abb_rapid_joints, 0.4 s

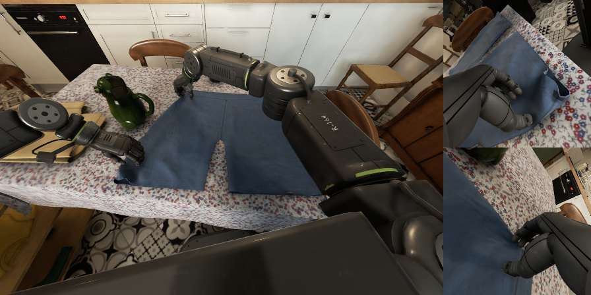R joints 90 6 -95 47 93 -48 -18, 692 27 -14, 16 -11 -98, 57 83 0, 33, tips 12 17 105, 18 62 105, 3 62 105, -11 63 102, -23 64 92. L joints 90 70 -94 114 122 -68 -65, 402 216 -20, 0 0 -100, 20 98 0, 33, tips 13 -16 104, 17 -62 105, 3 -62 105, -11 -63 103, -23 -65 91. Torso joints 516. Base. Head -11 54. Camera 125 -13 376, 57 -12 -82, -20 -98 0
T_ROB_R: MoveAbsJ [90.5,5.8,-94.6,47.2,93.3,-48.5,-18.0], vmax, fine, tool0;
T_ROB_R: g_MoveTo 32.7;
T_ROB_R: Set_thumb [12.5,16.8,104.7];
T_ROB_R: Set_index [17.5,61.9,105.5];
T_ROB_R: Set_middle [3.5,62.2,105.1];
T_ROB_R: Set_ring [-10.6,62.7,102.3];
T_ROB_R: Set_little [-23.1,64.4,91.6];
T_ROB_L: MoveAbsJ [90.5,70.0,-93.9,114.0,121.9,-68.4,-65.3], vmax, fine, tool0;
T_ROB_L: g_MoveTo 33.4;
T_ROB_L: Set_thumb [12.6,-16.2,104.2];
T_ROB_L: Set_index [17.5,-62.1,105.1];
T_ROB_L: Set_middle [3.5,-62.2,105.3];
T_ROB_L: Set_ring [-10.9,-62.9,102.6];
T_ROB_L: Set_little [-23.4,-64.7,91.5];
Set_torso [516.3];
Set_base [0.0,0.0,0.0];
Set_head [-11.4,54.4];

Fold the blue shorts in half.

T_ROB_R: MoveAbsJ [89.5,5.4,-94.5,46.4,92.9,-47.7,-18.4], vmax, fine, tool0;
T_ROB_R: Set_thumb [12.6,16.5,104.7];
T_ROB_R: Set_index [17.5,62.0,105.4];
T_ROB_R: Set_middle [3.5,61.9,105.0];
T_ROB_R: Set_ring [-10.5,62.3,102.2];
T_ROB_R: Set_little [-23.0,64.0,91.6];
T_ROB_L: MoveAbsJ [90.0,69.8,-94.1,113.9,121.6,-67.9,-65.4], vmax, fine, tool0;
T_ROB_L: g_MoveTo 33.1;
T_ROB_L: Set_thumb [13.1,-16.5,104.6];
T_ROB_L: Set_index [17.6,-62.1,105.0];
T_ROB_L: Set_middle [3.5,-62.2,105.2];
T_ROB_L: Set_ring [-10.9,-62.7,102.6];
Set_base [0.0,0.2,0.0];
